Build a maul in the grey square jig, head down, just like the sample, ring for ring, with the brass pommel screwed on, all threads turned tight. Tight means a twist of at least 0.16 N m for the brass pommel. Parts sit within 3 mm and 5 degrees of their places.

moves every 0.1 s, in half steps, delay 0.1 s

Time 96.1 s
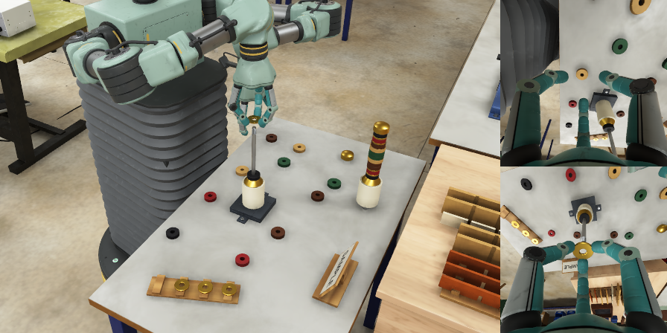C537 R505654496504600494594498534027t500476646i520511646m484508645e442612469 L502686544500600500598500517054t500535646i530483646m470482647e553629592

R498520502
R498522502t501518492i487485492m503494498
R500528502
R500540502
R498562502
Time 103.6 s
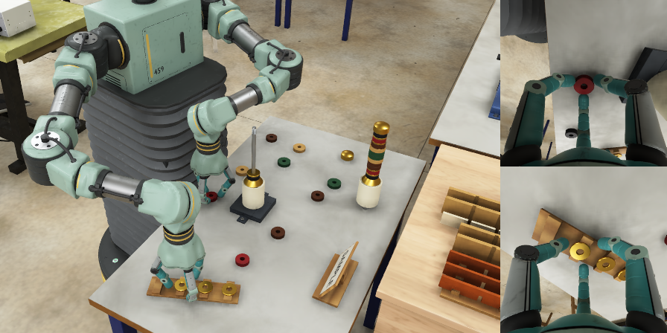C537 R467716429500600500600500492051t500466646i529516647m471517647e402648455 L477717506500600500599500517036t500527646i522487645m479488645e524650557

hold
L499500504t500495500i496502500m503502500
Li496502500m504502500
Lt500495500
L500500502t500495500i496502500m504502500
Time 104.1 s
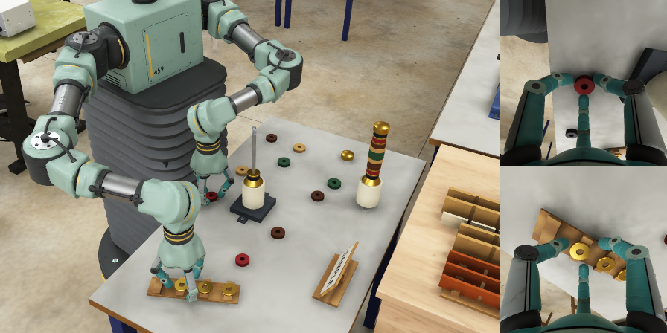C537 R467716429500600500600500492052t500466646i529517647m471517647e402648455 L477717506500600500599500517034t500525647i522487646m478488646e524650557

Lt500496498i495503498m505503498
L500498502t500485494i482511491m518510491
L502482502t500480490i475515485m525514485
L503460505i477513487m523513487
L512428511
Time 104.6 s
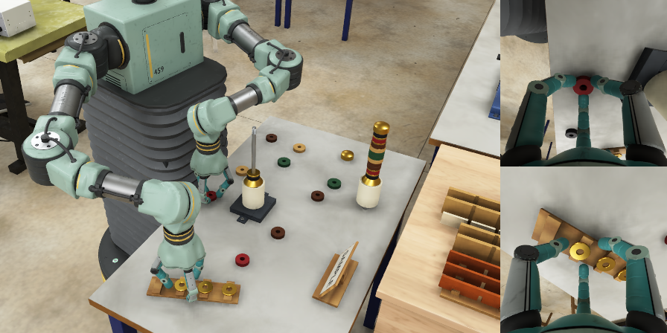C537 R467716429500600500600500492052t500466646i529517647m471517647e402648455 L477715506500600500599500517026t500521645i519489645m482490645e525649557

L521402516t500483492i478512488m521512488
L533384519i479512489m520512489
L541374518t500484492
L544372515t500484493i480511489
L547372511m519511490
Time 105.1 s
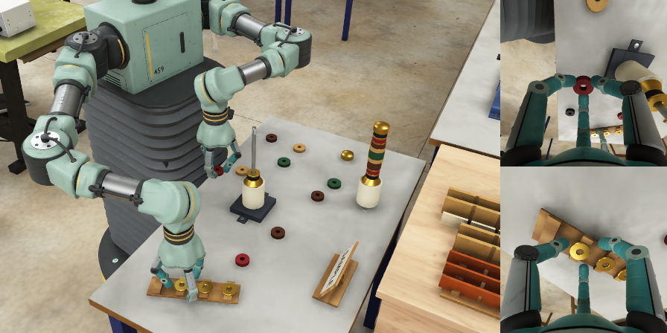C537 R467716429500600500600500492052t500466646i529517647m471517647e402648455 L484692508500600499599500517026t500521645i518489645m482490645e531632561

L548372505t500485493i481511490
L549372499m518511490
L550372494t500486494i482511491m518510491
L552374486i483510491m517510491
L554378476t500487494
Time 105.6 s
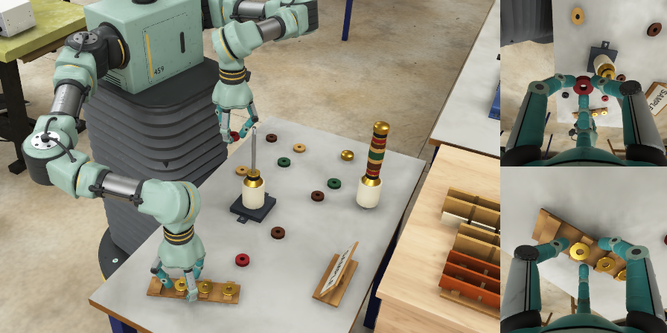C537 R467716429500600500600500492052t500466646i529517647m471517647e402648455 L494665507500600500599500517026t500521646i518489646m482490645e532613567

L552384465i484510491
L547400458i484509492m516509492
L539422457t500488495
L527452465m515509492
L517478477i485509492
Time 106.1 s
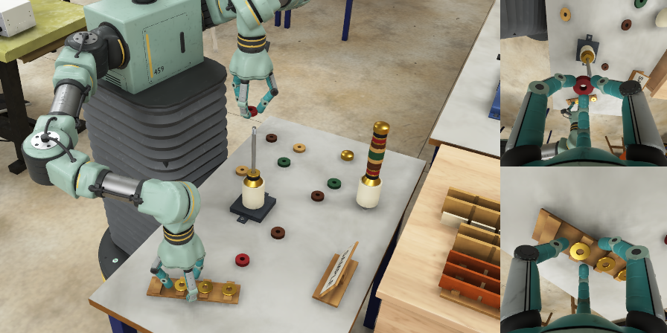C537 R467716429500600500600500492052t500466646i529517647m471517647e402648455 L504646499499600500599501517026t500521646i518489646m482490645e524599566

L508494489
L503498496
hold
hold
Lm515508493
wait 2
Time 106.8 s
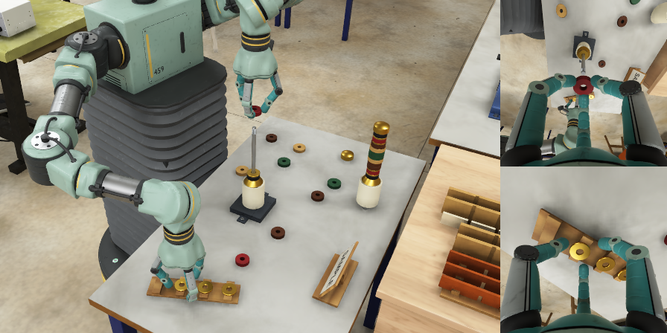C537 R467716429500600500600500492052t500466646i529517647m471517647e402648455 L505645497500600500599500517026t500521646i518489646m482490645e522599564

L499512504
L499526506
L499538506t500489495i486509493m514508493
L501540506
L499534504
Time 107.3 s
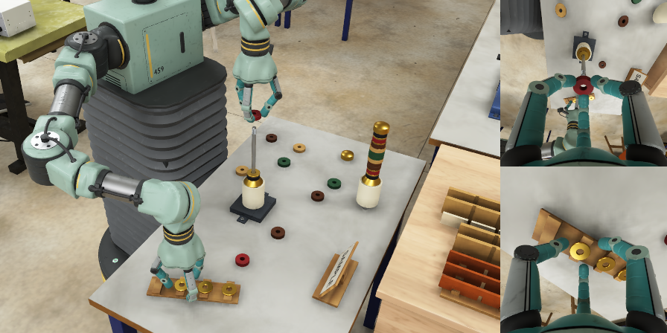C537 R467716429500600500600500492052t500466646i529517647m471517647e402648455 L505650497500600500599500517027t500521646i519489646m481490645e525602564

L499526504
L497522504
L499520504
L499530504e508532491
L501542504
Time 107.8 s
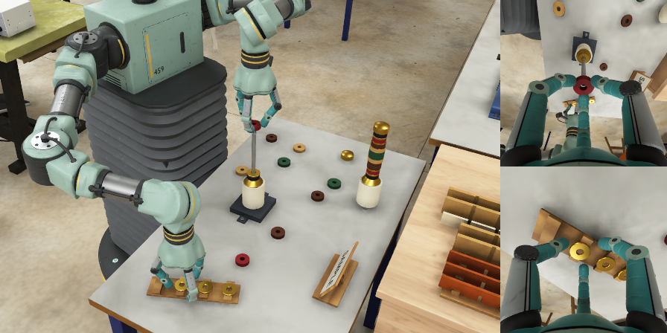C537 R467716429500600500600500492052t500466646i529517647m471517647e402648455 L505656497500600500599500517027t500521646i519489646m481490645e526606564

L501566504
L499584504
L499588504
L499578504
L499556504
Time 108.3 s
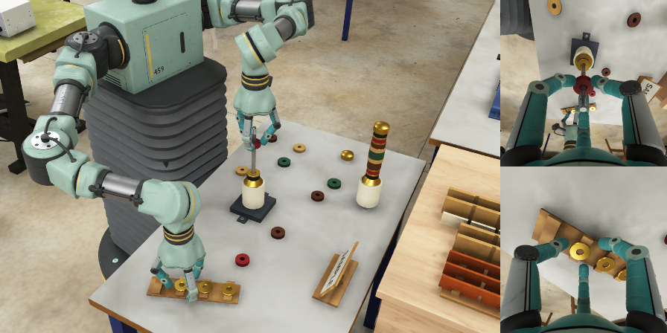C537 R467716429500600500600500492052t500466646i529517647m471517647e402648455 L505672497500600500599500517027t500521646i519489646m481490645e530618563

L497536504
L499518504
hold
hold
hold
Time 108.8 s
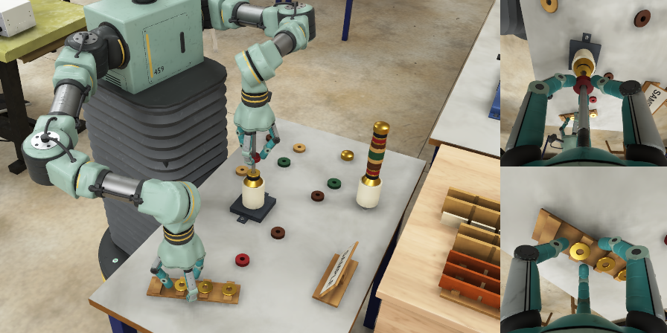C537 R467716429500600500600500492052t500466646i529517647m471517647e402648455 L505679497500600500599500517027t500521646i519489646m481490645e531621563

R497496504t500504500i496498500m504497500 Lt500491496i489506495m511506495
Rt500512500i490494500m511494500 L500494502t500497499i496502499m504502499
Ri490494500m510494500 L500484502t500501500i501500500m499500500
Rt500503499i495497498m505497498 L500472502t500502500i502499500m498499500
Rt500512495i484491492m516491492 L509472506t500503500i503499500m497498500
Rt500502500i497498499m504498499 L525478509t500504500i503498500m497498500
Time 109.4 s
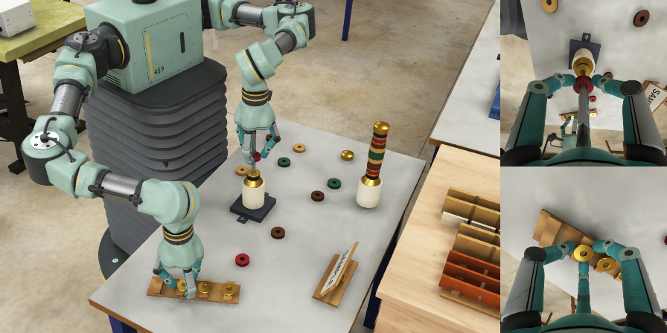C537 R467716429500600500600500492032t500475646i520512646m480512646e401648455 L505676497500600500599500517031t500523646i521488646m480489646e531619563

Rt500510497i489493496m512493496 L556492515t500512500i510494500m490494500
Rt500519492i478487488m522487488 L583502523t500511500i510494500m490494500
Rt500525487i471483480m530483480 L606510529t500509500
R499494504t500521489i474485484m526485483 L619516538i504498500
R499484506t500517492i479488488m522488487 L624520545
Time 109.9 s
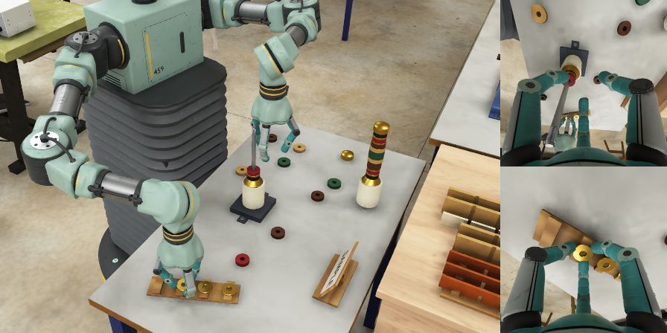C537 R467716429500600500600500492026t500479646i518510645m482510646e401648455 L520676500500600500599500517056t500535646i531482646m469482646e538619570

R500468508t500511496i487492494m515492493 L621524550
R510446522500496500500t500512495i486491493m515492492 L617528560
R519428538500492500500m516491492 L611532567
R530410557500486500500 L603536577
R535398570500484500500t500512495m515492492 L590542589
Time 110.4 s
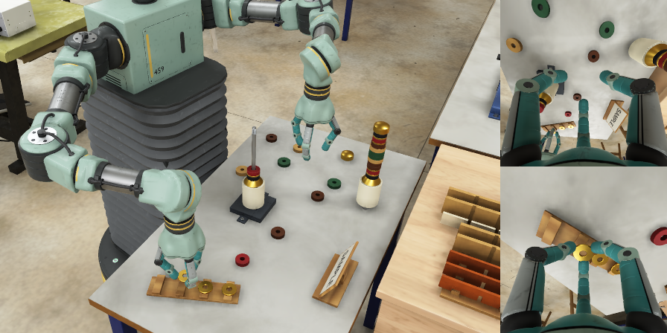C537 R469707433500600500600500494027t500478646i518511646m482510646e401643454 L545682511499600500599501517057t500536646i532482646m468481646e548623584

R541392580500484500500 L572546602
R543392584500484500500t500511495i487492493m514492493 L550550610
R546394587500484500500 L522552616
R546398587500484500500 L495552619
R547400591500484500500 L467550618
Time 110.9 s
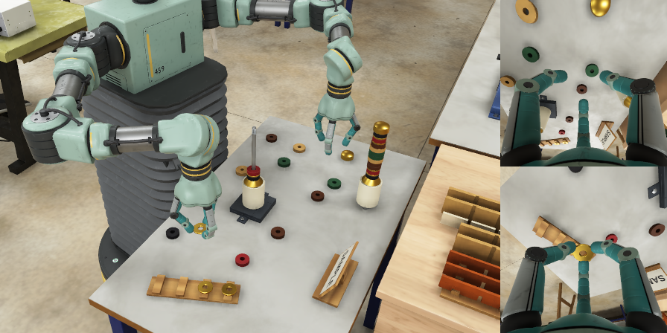C537 R478685449500600500600500506027t500478646i518511646m482510646e408631455 L558693533500600500599500517057t500536646i532482646m468481646e557629606

R547402593500482500500 L447548614
R549404593500482500500 L430542606
R550408596502484500500 L419540600
R552410598502484500500 L408536594
R552414600500484500500 L403536589
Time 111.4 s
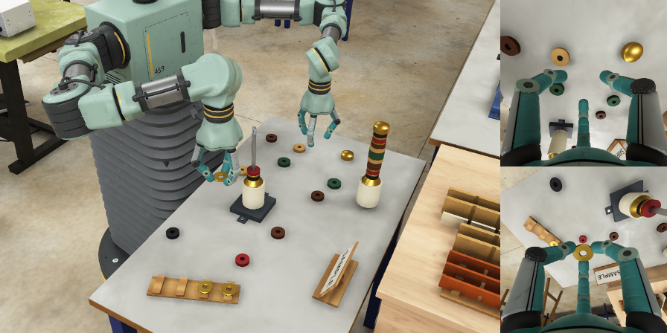C537 R489665469500600500598500519027t500478646i518511646m482510646e422619459 L545703556500600499599500517057t500536646i532482646m468481646e560636626

R554418600500482500500 L398532582
R553424602500484500500 L397530578
R550436598500484500500 L406526565
R546450589500488500500 L421524552
R532472563500490500500 L445522532
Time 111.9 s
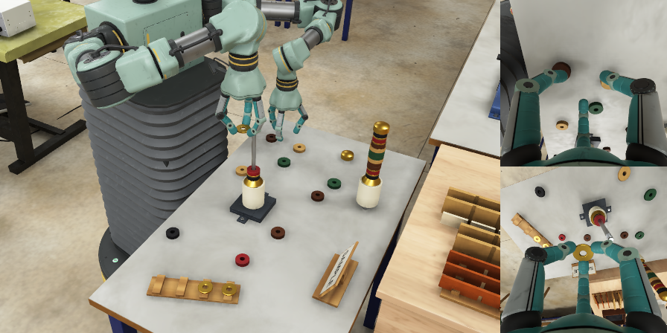C537 R501649490500600500595500531027t500478646i518511646m482510646e438608468 L525710573500600499599500517057t500536646i532482646m468481646e560643633

R521490541 L468518516
R509500518 L485512505
R500502508
L496500501
hold
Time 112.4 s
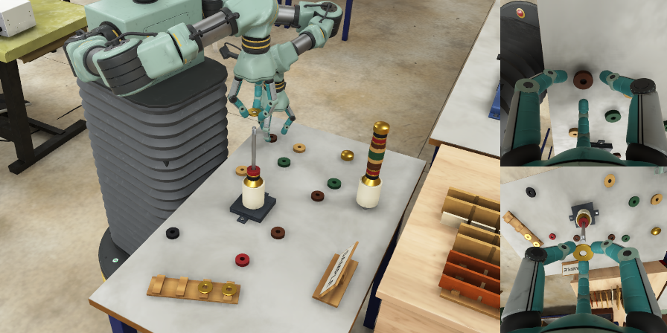C537 R505647497500600500594500534027t500478646i518511646m482510646e442607470 L519714576500600500599500517057t500536646i532482646m468481646e560645632

hold
R498498500
hold
hold
hold
R496498499 L496498499
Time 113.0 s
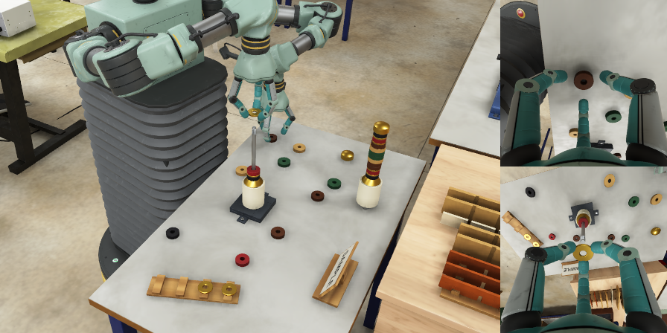C537 R505647497500600500594500534027t500478646i518511646m482510646e442607470 L519714576500600500599500517057t500536646i532482646m468481646e560645632

R494500499 L496498497
hold
hold
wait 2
R498510502 L498502500t500496500i496502500m504502500
R500524502 L498510500
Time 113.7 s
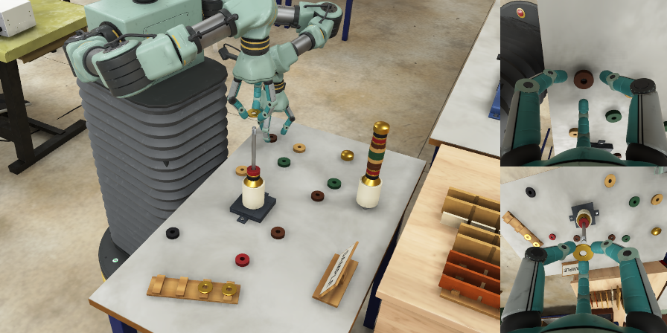C537 R504648497500600500594500534027t500478646i518511646m482510646e442608470 L519714576500600500599500517057t500536646i532482646m468481646e560646632

R500536500 L500516500t500496500i496502500
R498538500 L500520500t500499500i499501500m500501500
R498532500 L500514500t500494499i492505498m507505498
R496526501 Lt500499500i499501500m502501500
R496520501 Lt500495499i493504498m506503498
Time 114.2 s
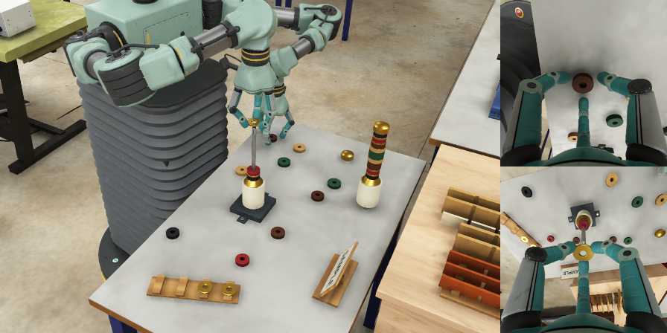C537 R505655497500600500594500534027t500478646i518511646m482510646e443613468 L520717575500600500599500517044t500530646i525486646m474485645e559648632

R496522501 Lt500502501i503498501m498499501
R498528502
R498540500
R498560500 Lm499499501
R498580500
